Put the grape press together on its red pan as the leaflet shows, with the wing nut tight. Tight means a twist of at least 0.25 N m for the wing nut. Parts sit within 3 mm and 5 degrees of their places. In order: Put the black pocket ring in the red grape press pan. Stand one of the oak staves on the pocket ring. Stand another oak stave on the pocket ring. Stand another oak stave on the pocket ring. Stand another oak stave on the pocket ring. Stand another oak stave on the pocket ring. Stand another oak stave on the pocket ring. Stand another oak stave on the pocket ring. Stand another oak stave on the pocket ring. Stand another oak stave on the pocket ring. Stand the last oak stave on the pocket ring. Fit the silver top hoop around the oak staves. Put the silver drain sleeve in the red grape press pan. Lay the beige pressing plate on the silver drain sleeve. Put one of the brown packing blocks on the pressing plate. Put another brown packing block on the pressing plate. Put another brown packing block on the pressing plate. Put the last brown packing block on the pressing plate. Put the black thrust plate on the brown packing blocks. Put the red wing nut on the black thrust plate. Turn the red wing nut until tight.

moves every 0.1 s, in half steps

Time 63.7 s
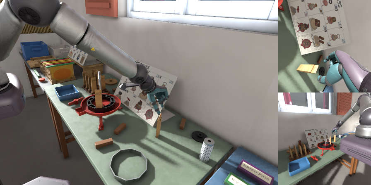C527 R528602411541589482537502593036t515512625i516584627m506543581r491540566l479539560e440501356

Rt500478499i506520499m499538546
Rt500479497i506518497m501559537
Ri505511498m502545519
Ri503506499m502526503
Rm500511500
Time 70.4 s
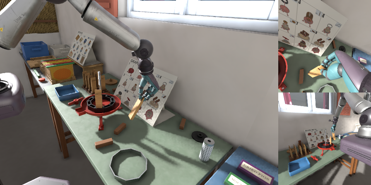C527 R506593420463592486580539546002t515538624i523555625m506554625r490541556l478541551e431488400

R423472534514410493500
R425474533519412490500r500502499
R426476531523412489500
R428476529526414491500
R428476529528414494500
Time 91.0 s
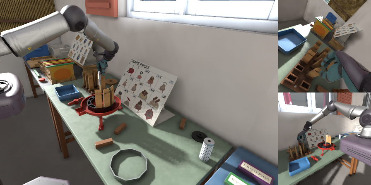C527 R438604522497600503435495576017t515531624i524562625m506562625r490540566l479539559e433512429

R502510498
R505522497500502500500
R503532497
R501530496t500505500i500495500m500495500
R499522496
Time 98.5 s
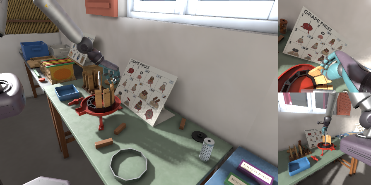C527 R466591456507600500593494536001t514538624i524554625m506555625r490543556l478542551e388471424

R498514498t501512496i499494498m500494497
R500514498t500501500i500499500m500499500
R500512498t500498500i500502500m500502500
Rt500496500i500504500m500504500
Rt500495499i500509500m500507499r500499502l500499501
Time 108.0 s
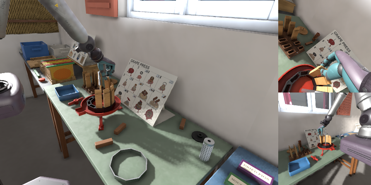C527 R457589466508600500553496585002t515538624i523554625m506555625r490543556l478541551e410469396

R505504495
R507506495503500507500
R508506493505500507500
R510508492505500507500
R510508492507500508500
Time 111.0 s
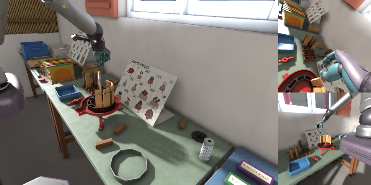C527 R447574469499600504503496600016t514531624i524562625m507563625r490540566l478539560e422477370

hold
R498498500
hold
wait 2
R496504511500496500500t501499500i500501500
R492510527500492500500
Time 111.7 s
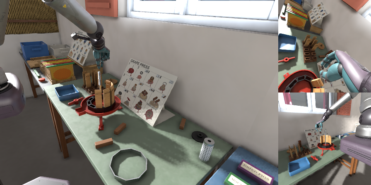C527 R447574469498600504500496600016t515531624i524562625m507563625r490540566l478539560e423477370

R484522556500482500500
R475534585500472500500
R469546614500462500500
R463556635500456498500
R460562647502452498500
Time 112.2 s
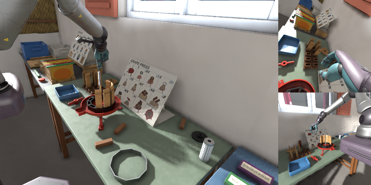C527 R443580486497600503480496598017t515530624i524563625m507563625r490540566l478539560e433487384

R457564650502450498500
R457564650502450498500
R457562650502450498500
R459560643502452498500
R461558631502456498500
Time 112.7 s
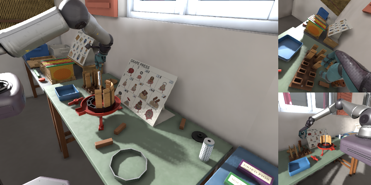C527 R434593517497600503448495585017t515530624i524563625m507563625r490540566l478539560e441510413

R471562596502468498500
R481560561502480498500
R490546528500490498500
hold
hold
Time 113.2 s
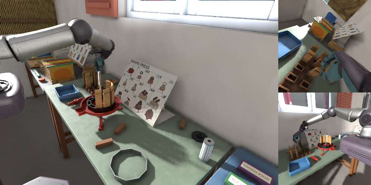C527 R430604531497600503435496576017t515530624i524563625m507563625r490540566l478539560e438525429

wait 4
R500496498
hold
hold
hold
R501510496502500500500
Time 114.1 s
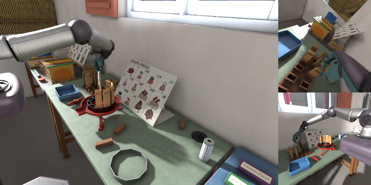C527 R431604531497600503435496576017t515530624i524563625m507563625r490540566l478539560e438525429

R501524496
R501534496
R498532498t500505500i500495500m500495500
R498522498
Rt500505500i500495500m500495500
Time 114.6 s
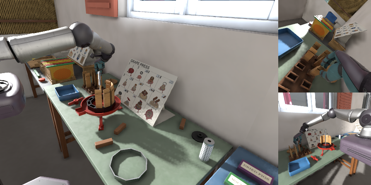C527 R431609531497600504435495576011t515534624i524559626m507559626r490540566l478539560e439528429

Rt500505500i500494500m500494500
Rt500504500i500495500m500495500
Ri500494500m500494500
Rt500505498i499497499m499498498
Rt501515494i498494497m499495496r500500498l500501498
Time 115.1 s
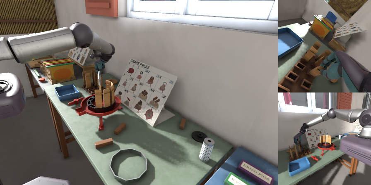C527 R431610531497600504435495576004t515535625i525554626m507554626r490540566l478539560e439528429

Rt502523490i497491495m499492494r500500497l501500497
Rt503523490i497490495m499490494l501501497
R498492498t503522491i497489495m499489495r500500497l501501497
R498470498t502521492r500500497
R499444494500502500500l500500498
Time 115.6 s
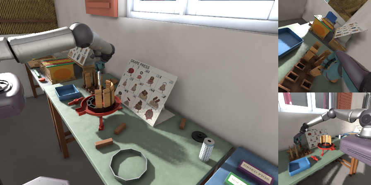C527 R431609531497600504435495576002t515538624i523555625m505554625r490541562l479540556e439528429

R505428477502506500500r500500497l500500498
R511426451502514498500
R518436416505524497500r500501497l500501498
R525444387505534495500
R528452363506540493500
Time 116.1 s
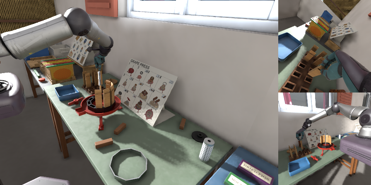C527 R433596520499600506444494583002t515538624i523555625m505554625r490541558l478541553e441512415

R530454353506542493500r500501498l500501498
R529456349506544491500
R529456349504544491500
R528456351504544491500
R527458355502542490500
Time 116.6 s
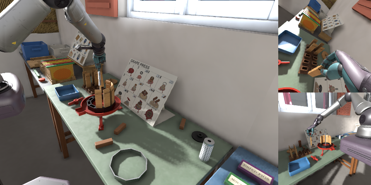C527 R440586491508599510471493595001t515538624i523555625m505554625r490542556l478542551e435489387

R526466371502538492500
R521476392501532494500
R515500423501522496500
R509518451501514496500
R504522474
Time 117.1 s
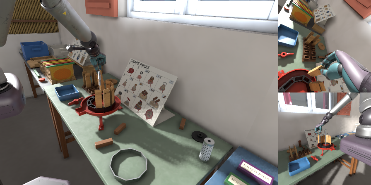C527 R444583470514599509491492599001t515538624i523555625m505554625r490542556l478542551e425479372

hold
R501506496498502500500
hold
hold
hold
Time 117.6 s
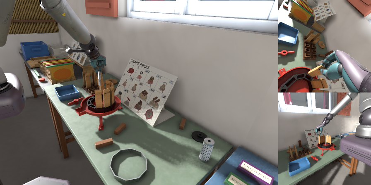C527 R445585469515599508493493600001t515538624i523555625m505554625r490542556l478542551e425479372

R500502490498496498500
R501508484497494497500
R502510480497494497500
R501512484497496497500
Rt501521491m500490495r499501500
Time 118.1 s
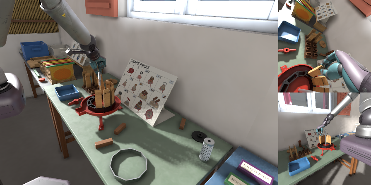C527 R445586467516598507490495599001t515538624i523555625m505554625r490542556l478542551e425479371

hold
R500502498500498500500
hold
hold
hold
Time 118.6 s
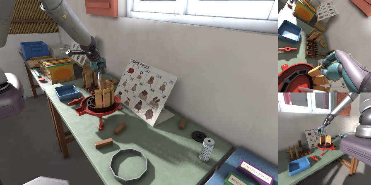C527 R445587466516598507489495599001t515538624i523555625m506555625r489543556l478542551e426480371

hold
R498500500502502498500
R498500500502504498500
R498504500
R500504500
R500506500
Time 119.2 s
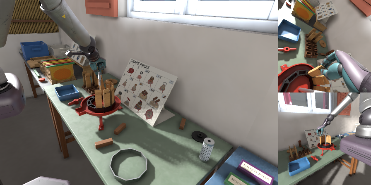C527 R445588466517598507491494599001t515538624i523555625m506555625r489543556l478542551e426480371

hold
R497504497
R494502499
R492502498
R496500499500500502500
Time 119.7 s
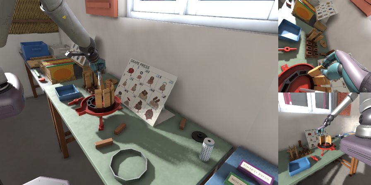C527 R445589466517598507491494599001t515538624i523555625m506555625r489543556l478542551e426480372

R502500498501500506500
R508500500500500510500
R513500499499500512500
R512500501499500512500
R512502501
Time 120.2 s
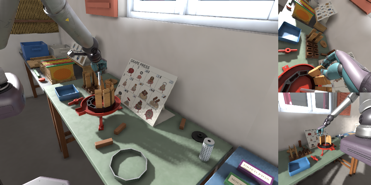C527 R446589466511599507491494599001t515538624i523555625m506555625r489543556l478542551e429483370

R510504500500500508500
R508506500
R508506500499500506500
R508506500499500506500
R510506500498500508500
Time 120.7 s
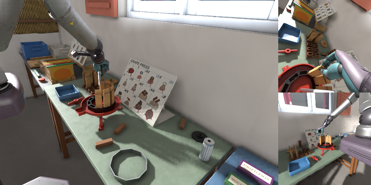C527 R448590466506600506491494599001t515538624i523555625m506555625r489543556l478542551e431486369

R513508499500500510500
R510508500500500508500
R506510499
R502512500
R500512500
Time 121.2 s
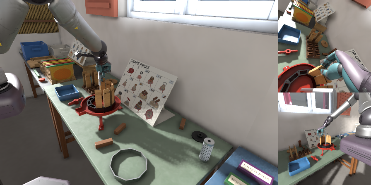C527 R450592466501600506492494599001t515538624i523555625m506555625r489543556l478542551e434489368

R498514500t500512496i500494498m500494497
R498514498t500501500i500499500m500499500
R498512498t500498500i500502500m500502500
Rt500496500i500504500m500504500
Rt500495499i500506499m500507499r500499502l500499501
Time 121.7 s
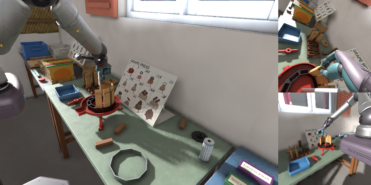C527 R450595466501600506492494599006t515536624i523557625m506557626r489543556l478542551e436491369

Rt500494500i500506500l500498504
Rt500497500i500504500r500498506l501497504
Rr500499504l501499505
hold
Rr500500502l500500503
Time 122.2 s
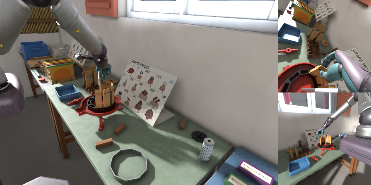C527 R450595466501600506492494599017t515531624i523563625m507563625r490541562l478540557e436491369

R498500500r500500502
hold
Rr500500502l501500502
Rr500500502
R498500500
Rr500500501
hold
R498498500
R498474500
R497448503500498500500
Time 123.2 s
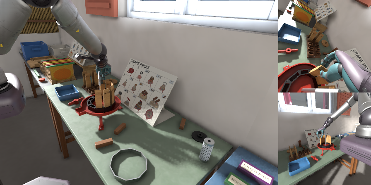C527 R449594466501600506492494599017t515531624i523563625m507563625r490541565l479539560e435491369

R485442521500494500500
R472458543500488502500
R450486577500478502500
R432508604500470502500
R418524625500464500500
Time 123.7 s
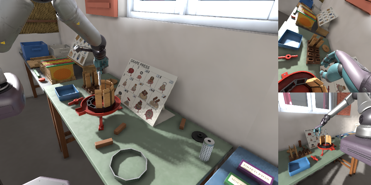C527 R443587477500600506481494598017t515531624i523563625m507563625r490541565l479539560e435489376

R412530634500462500500
R409532638500462500500
R406530639500462502500
R406532639498460500500
R406532639498460500500
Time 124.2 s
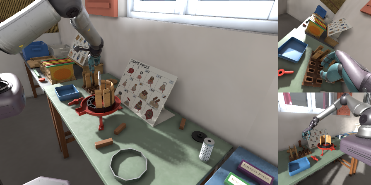C527 R425594505498600505456495590017t515531624i523563625m507563625r490541565l479539560e439499403

R412532632500462500500
R419532620500466500500
R438538589500474500500
R459546559500484500500
R480540528502492500500
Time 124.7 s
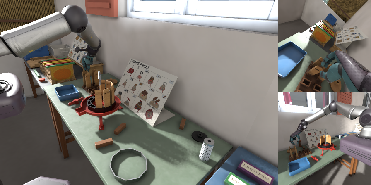C527 R410601527497600503437496578017t515531624i523563625m507563625r490541565l479539560e435514426

hold
hold
R498500500
R498498498500500500500
R498498498
R498504498
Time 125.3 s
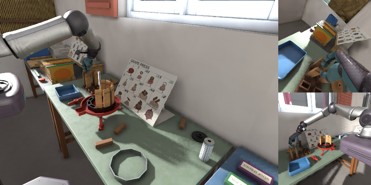C527 R409604529496600504436495577017t515531624i523563625m507563625r490541565l479539560e435517428

R499514496
R499526496
R499530496
R498526498t500504500i500496500m500496500
hold
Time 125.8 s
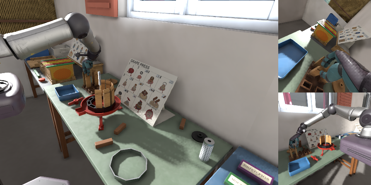C527 R409609529496600503436495577015t515532624i523562625m507562625r490541565l479539560e436519429

Rt500504500i500496500m500496500
R498500498t500504500i500495500m500496500
Rt500504500m500496500
Rt500504500i500495500m500495500
Rt500499500i500499500m500498500
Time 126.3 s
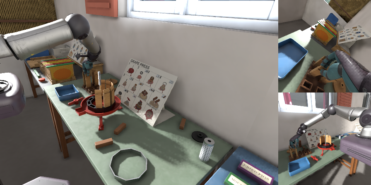C527 R409610529496600503436495577005t515536625i524556626m507556625r490541565l479539560e436520429

Rt501507497i499496498m499497498l500500499
Rt502517494i498493497m499494497r500500497l500500497
Rt503524490i498490496m499491495l501500497
R498484498t503522491r500500497
R501454496i498489496m499490495r500500497l501501498
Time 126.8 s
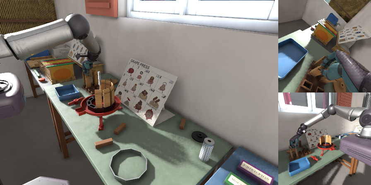C527 R409610529496600503436495577002t515539624i524555625m506555625r490541563l479539557e436520429

R511428486500500498500l501500498
R532422466r500500497l500500498
R558432439503500497500m500490495r500501497l500500498
R587444412505500495500
R601452391508500493500t502520492r500501497l500501498
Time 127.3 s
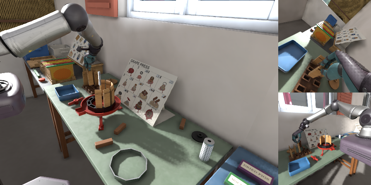C527 R417597521498600505436495577002t515539624i523555625m506555625r490541559l479540554e438510419

R603454373508500493500e540466363
R592456360508500493500
R572454348508500493500i498489495r500501499l500501498
R547456338508500493500
R520456330506500493500
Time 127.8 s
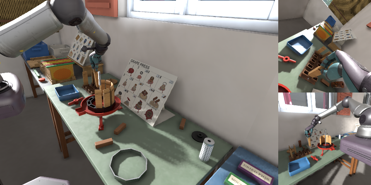C527 R435587494503599511436494577002t515538624i523555625m506555625r490542556l478541551e444502389

R501460334506500493500
R490464346505500495500
R489480373505500497500
R491506410
R493522445
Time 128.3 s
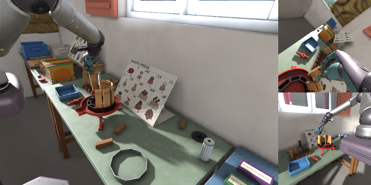C527 R435582465507599515436493576002t515538624i524555625m506555625r490542556l478541551e436494360

R495522474
R498512489500500500500
hold
R498500500
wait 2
R505504495
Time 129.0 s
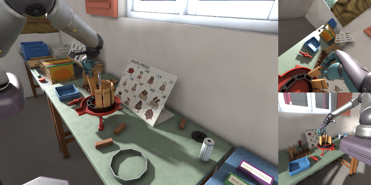C527 R434585462507599515436493576002t515538624i524555625m506555625r490542556l478541551e436495358

R511508488502500498500
R513512486504502499500
R513514488
R508510491
hold
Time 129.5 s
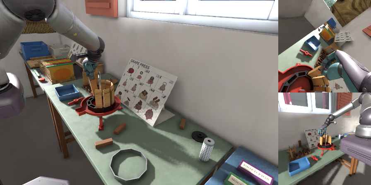C527 R437587460508598517436492577002t515538624i524555625m506555625r490542556l478541551e437498356

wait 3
R498500500
R498504500
R498506500
R498508500
hold
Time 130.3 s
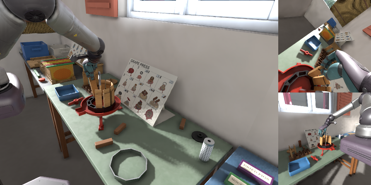C527 R437588460508598517436492577002t515538624i524555625m506555625r490542556l478541551e437498356

R497504497
hold
R495500495
R497500497498500502500
R500500500495500503500
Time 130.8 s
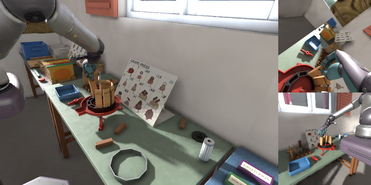C527 R436588459508598517436492577002t515538624i524555625m506555625r490542556l478541551e437498355

R505500505494500507500
R509500508494500509500
R509500508494500509500
R509502508494500507500
R507504506494500507500
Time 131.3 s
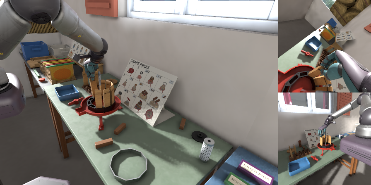C527 R437589460503599513437492577002t515538624i524555625m506555625r490542556l478541551e439499359

R507506506495500505500
R505506505495500505500
R507506506495500505500
R507506506495500505500
R509508506494500507500
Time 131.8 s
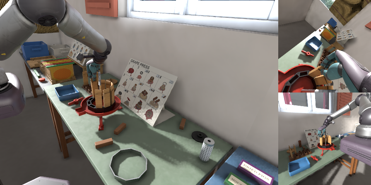C527 R439590462499600509437492577002t515538624i524555625m506555625r490542556l478541551e441501362

R509508506495500505500
R505510503
R502510502
R498512500
R498514500t501512496i499494498m500494497
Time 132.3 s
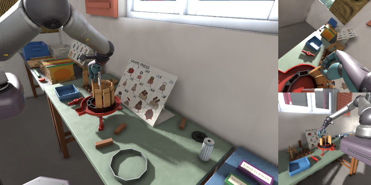C527 R440592462496600507437492578002t515538624i524555625m506555625r490542556l478541551e443502364

R500514500t500502500i500499500m500499500
R500512500t500498500i500502500m500502500
Rt500497500i500504500m500504500
Rt500495500i500506500m500506500r500499501l500499501
Rt500495500m500505500r500499504
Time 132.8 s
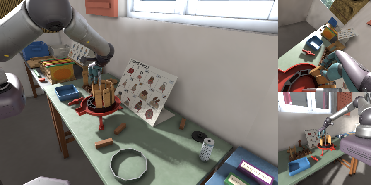C527 R440594462496600507437492578009t514535624i524559625m506559625r490542556l478541551e443504364

Rl500499504
Rr500499507
Rt501499500i500501500l501499506
R498478500r500499505
R500452502l501499504
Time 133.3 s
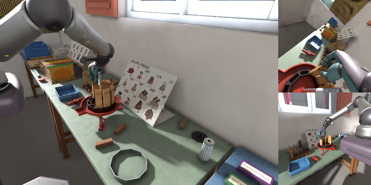C527 R440594463496600507437492578016t515531624i524562625m506562625r490540565l478539557e443503364

R502442519
R507454542
R513478581500498502500
R521502613
R521518638498498500500
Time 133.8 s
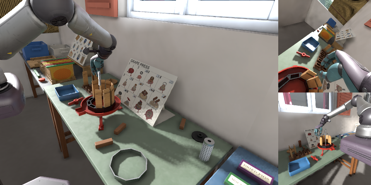C527 R442586473496600507437492577017t515531624i524562625m506562625r490540566l479539559e444502373

R518524651
R505526657
R492528660498498500500
R470530657
R452530653
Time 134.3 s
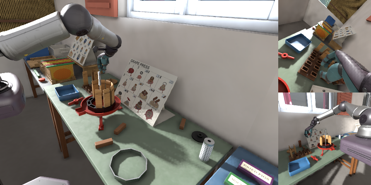C527 R443592504495600505436493576017t515531624i524562625m506562625r490540566l479539559e446513403

R432528645
R419526638500500498500
R413526626500498498500
R416526615e446544607
R434534586e457546583
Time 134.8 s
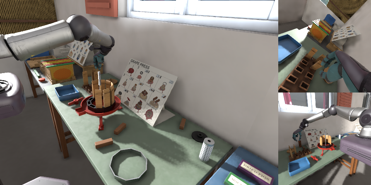C527 R428598532495600504435494576017t515531624i524562625m506562625r490540566l479539559e437522428

R455544556500500498500e469542557
R478538528e485534532
R490524510
hold
hold
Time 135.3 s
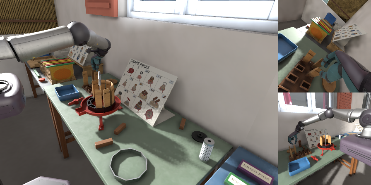C527 R423604540496600503435495576017t515531624i524562625m506562625r490540566l479539559e433528436

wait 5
R500496498
hold
hold
hold
R500512498
